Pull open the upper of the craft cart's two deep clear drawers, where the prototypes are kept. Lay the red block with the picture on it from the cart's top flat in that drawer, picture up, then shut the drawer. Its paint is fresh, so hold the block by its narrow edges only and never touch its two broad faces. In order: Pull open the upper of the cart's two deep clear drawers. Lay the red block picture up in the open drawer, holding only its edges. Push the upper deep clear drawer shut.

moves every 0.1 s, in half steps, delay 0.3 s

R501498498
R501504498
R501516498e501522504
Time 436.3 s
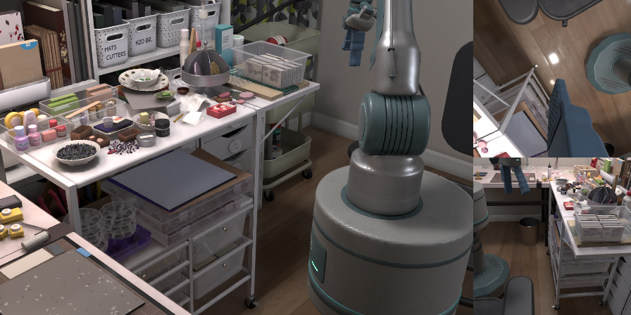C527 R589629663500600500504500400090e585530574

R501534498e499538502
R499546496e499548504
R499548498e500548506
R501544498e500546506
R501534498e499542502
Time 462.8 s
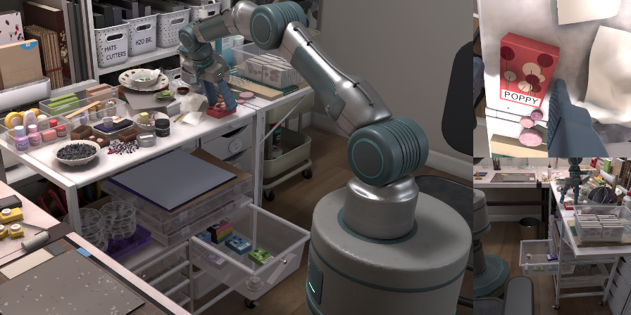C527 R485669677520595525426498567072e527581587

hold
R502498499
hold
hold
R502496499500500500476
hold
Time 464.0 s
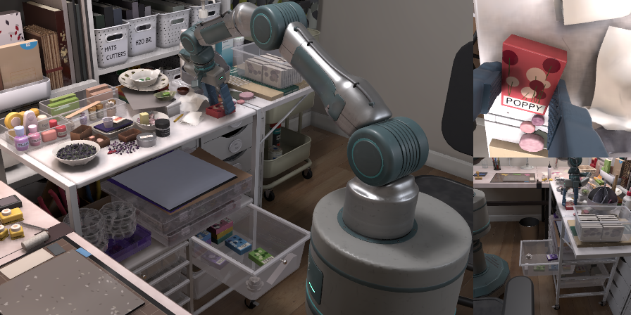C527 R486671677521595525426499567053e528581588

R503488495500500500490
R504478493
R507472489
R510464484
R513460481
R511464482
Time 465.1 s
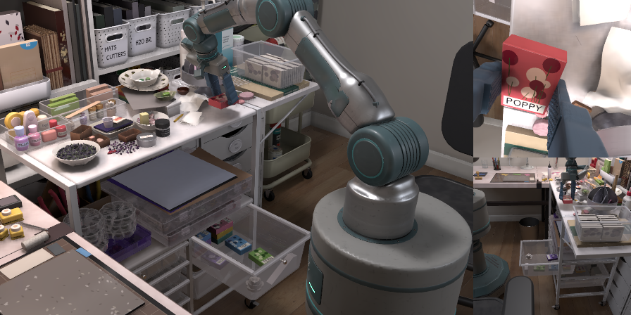C527 R489661672520595525426498567053e530572583

hold
R510496492501496498500
R519496482499490498500
R533494470497482495500
R546494459496474493500
R557494449494468492500
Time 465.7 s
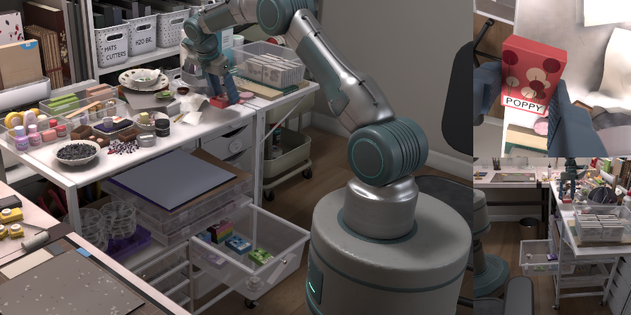C527 R490661672521594525425499566053e531571583

R563494444494464492500
R563496443496464493500
R563498443496464493500
R556504445496464493500
R547512449496464493500
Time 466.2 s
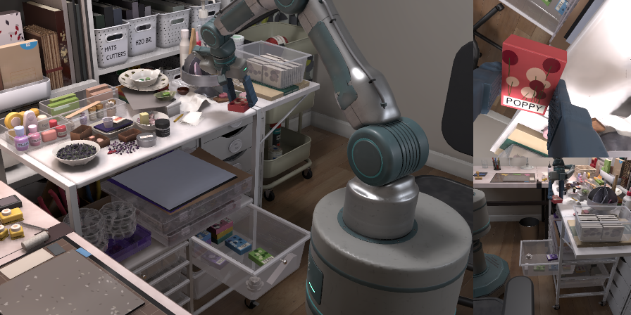C527 R503660660519594528410506542053e539557574

R533526455496464493500
R521538460493464494500
R511550466493462494500
R502556469495462495500
R495562472495464497500
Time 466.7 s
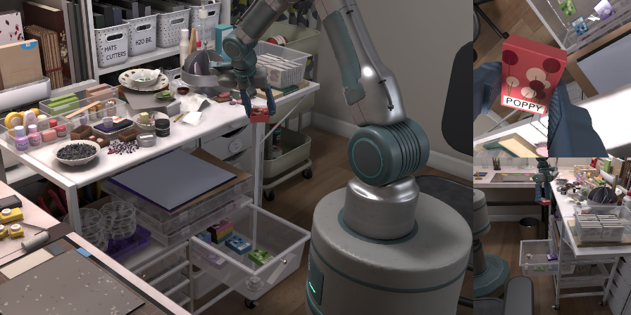C527 R515665646515594530401513510053e547546565

R493564473493464496500
R493566473494462498500
R493566471494462498500
R493568471494464498500
R491570471494464498500
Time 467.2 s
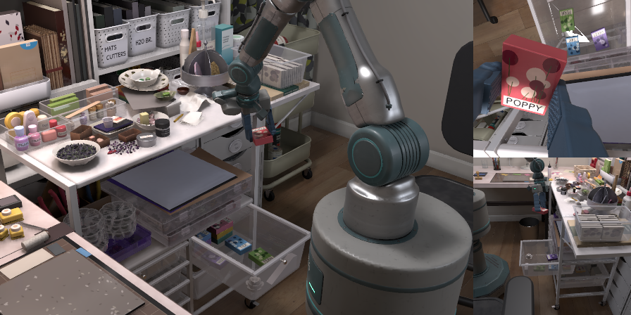C527 R514682639509595529405517475053e545548568

R491570473494462500500
R491570471494462500500
R491570471495462503500
R489572470495462503500
R492574469495464505500
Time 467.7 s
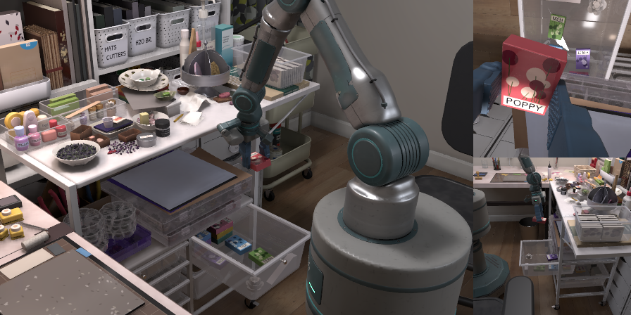C527 R511701632500597526420515443053e540556574

R492576469497464505500
R491576471497464505500
R491578471498462508500
R494582476499464510500
R495586480499466512500
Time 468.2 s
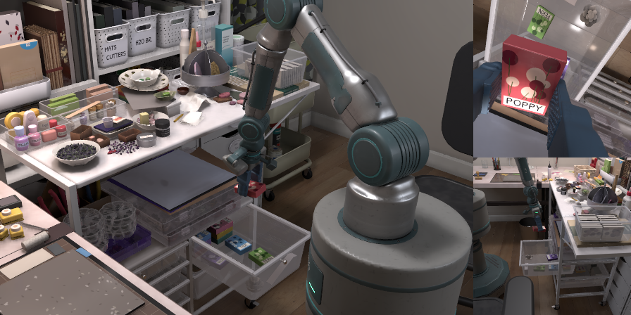C527 R508722625489597520444510418053e535568583

R495588486496470515500
R496588491493474517500
R500588494492482512500
R499588496495490509500
R501586498498496506500
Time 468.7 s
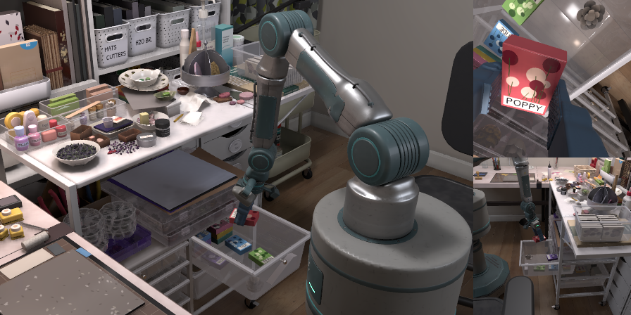C527 R506745620474596511471504404053e533588595

R502586501
R502584501
R501580498
R500572500
R502562501
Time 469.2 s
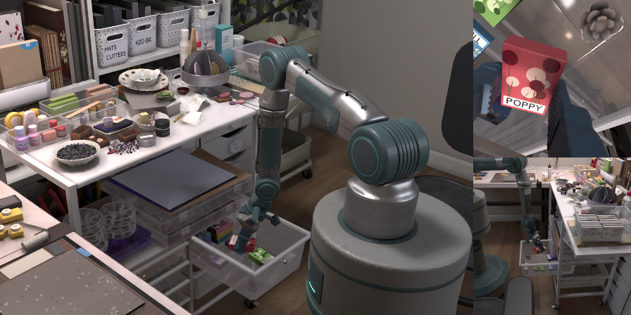C527 R506770620468595506478499402053e534612603

R502552501
R502542501
R502532499
R502524499
R500518500
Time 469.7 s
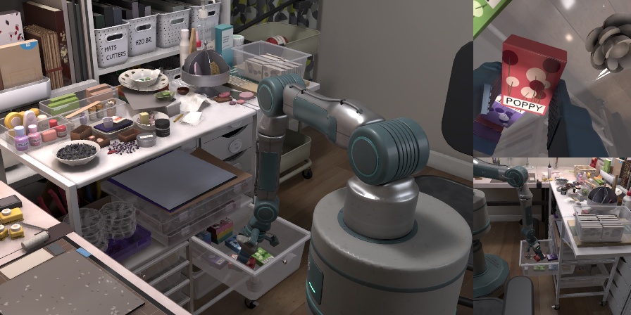C527 R506788620468595506478499402053e533631604

R501512498
R501506498
R501506498
hold
hold
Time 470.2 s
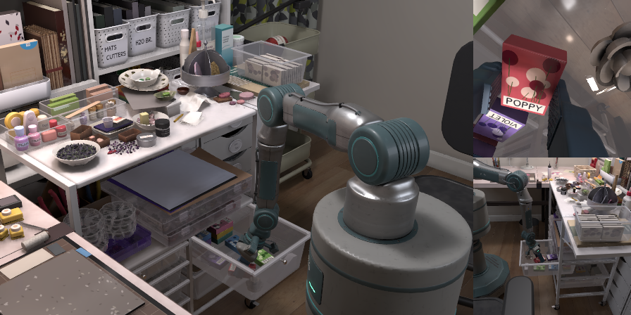C527 R506793620468595507478499402053e533638604

R501502498500498500510
R501500498
hold
hold
R501496498
R501492496
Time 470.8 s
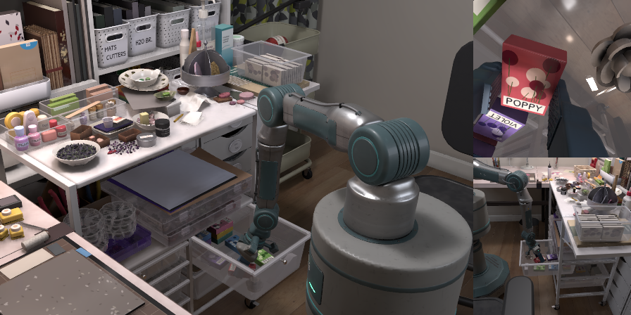C527 R506793620468595507479500402053e533638604

R499478496
R499460496
R501438496
R501422496
R501404498
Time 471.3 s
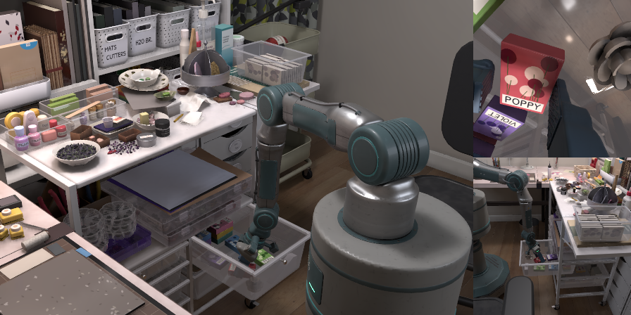C527 R506792619468595507479500402063e533637604

R501394496498502499500
R508394492497504503500
R516402486498508508500
R533420478496516514500
R548440469495522517500
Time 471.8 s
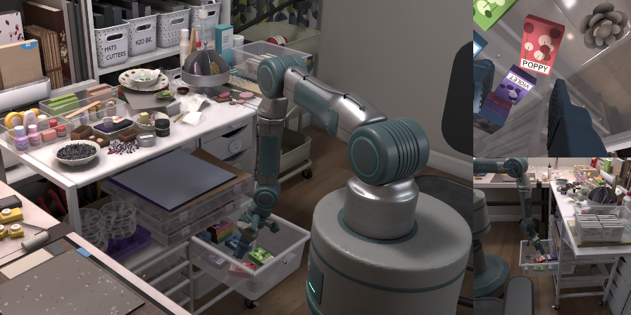C527 R506770619468595507478500402063e533615603

R564464461496526522500
R576480458496530524500
R581488460496532524500
R583490460496530524500
R581496460496530524500
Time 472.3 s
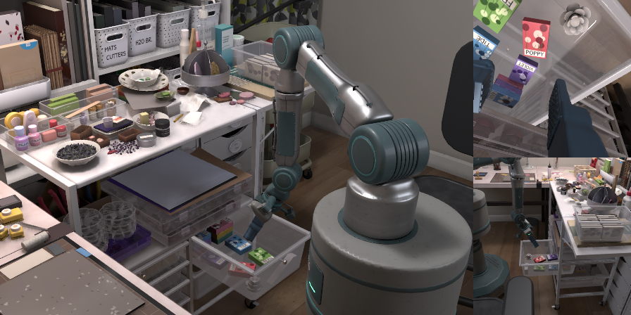C527 R515752613458590511464494407063e543599605

R578504463497530526500
R565520466498530524500
R551540472496530522500
R529560483495524517500
R514574493498518514500
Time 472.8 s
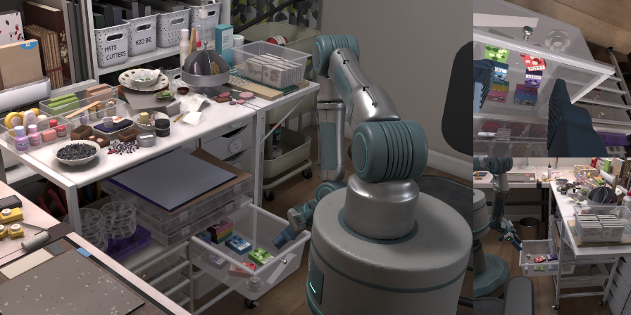C527 R537751602444580522442481421063e571608614

R499578502500510508500
R492570506499506504500
R492550508
R495530505
R497514503
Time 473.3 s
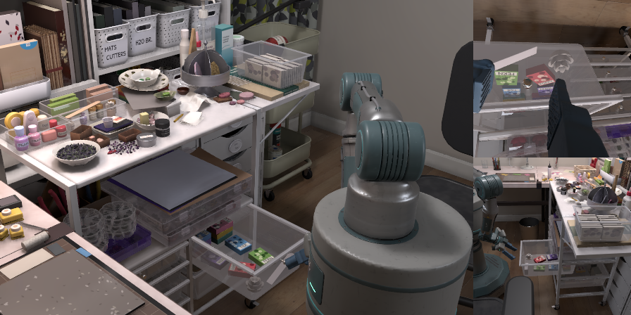C527 R544767599437571532431469434063e586635616

hold
hold
hold
hold
hold
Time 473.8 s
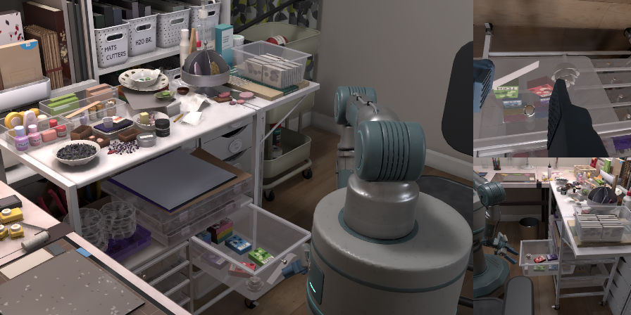C527 R542775600438571533431469435063e584642615

hold
R498500499
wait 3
R498496501
R492496506
R484498514
R476498520
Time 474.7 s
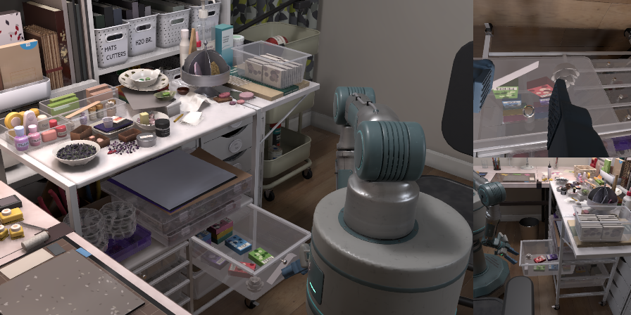C527 R542776600438571532431469435063e583642615

R465496530
R456496540
R442496553502498501500
R429496564
R423496570
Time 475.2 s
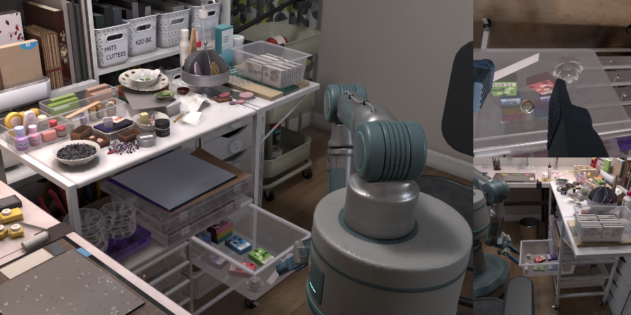C527 R537775605438571532431469435063e576640616

R421496572502500501500
R421494572
R421494572
R421494572
R421494570
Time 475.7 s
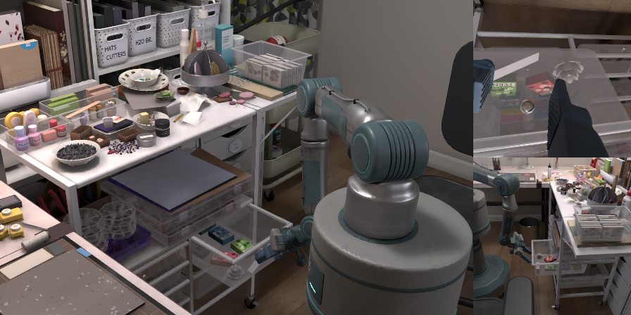C527 R520776620438572532431469435063e557636613

R428492566
R436492559
R448492548
R459492538
R472492528
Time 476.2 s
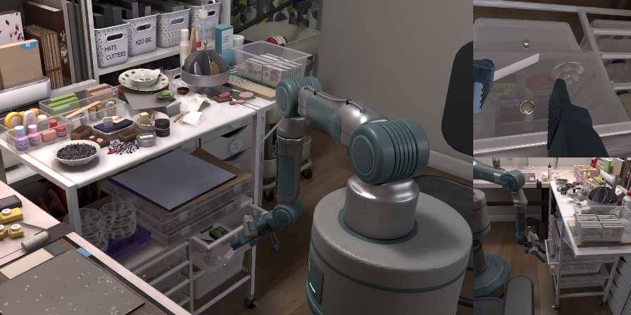C527 R501776638438572531431469435063e544635609

R480492521
R486492515
R489492511
R491492510
R491492510
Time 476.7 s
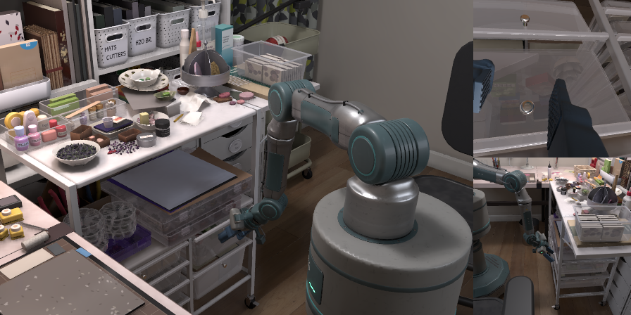C527 R491776646438572532431469434063e540636607

hold
R494492509
R494492509
R492492508
R494492509
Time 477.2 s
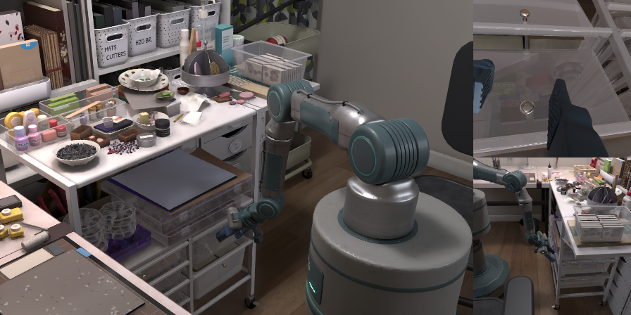C527 R490776647438572532431469435063e539637607

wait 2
R499490504501500502527
R507488498
R521484483
R538484467
R547478457
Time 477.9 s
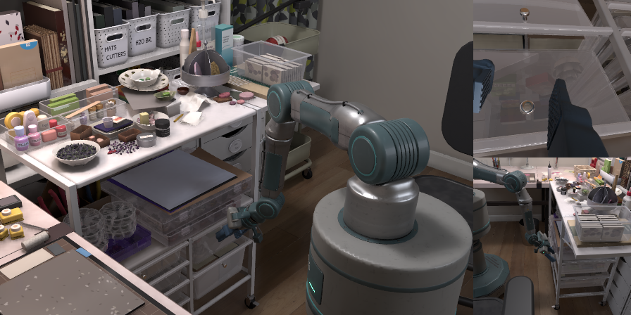C527 R490775647438572532431469435063e539637607

R552470454
R557462451
R557456451500500500500
R552458452
R547462457
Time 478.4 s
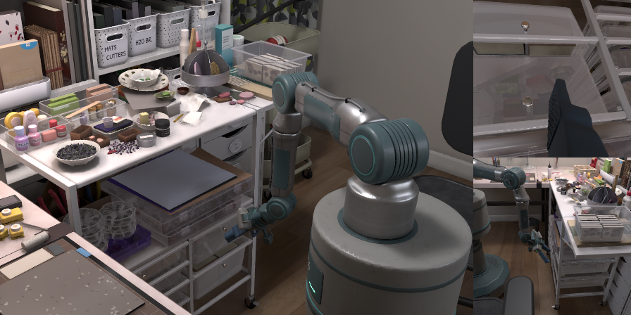C527 R499770639438571532431469435090e543630609

R536472468
R522482479
hold
R503496497
hold
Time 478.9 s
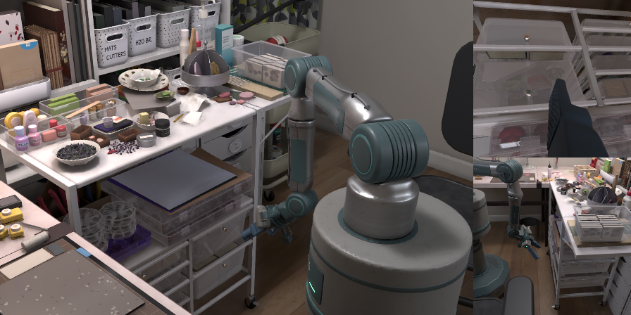C527 R512761628438571533431470435090e551620611

hold
hold
hold
hold
hold
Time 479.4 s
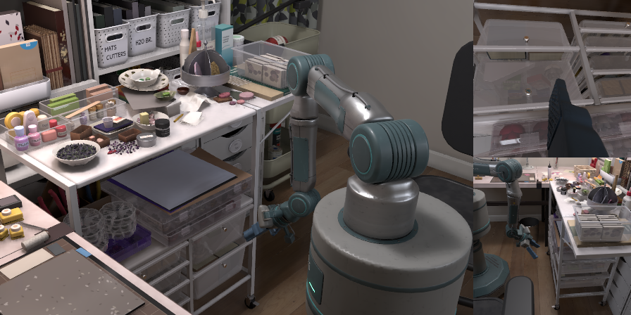C527 R513760627438571532431469435090e551619612

hold
hold
hold
hold
hold
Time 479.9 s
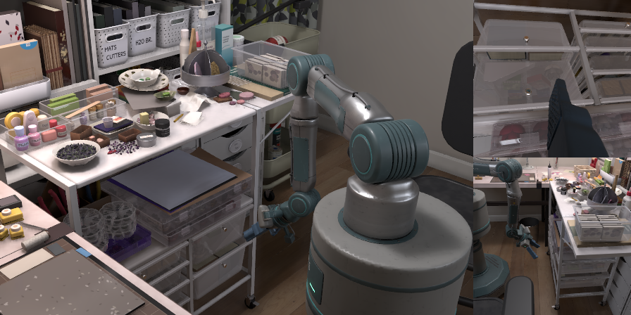C527 R513760627438571532431469435090e551619612

done
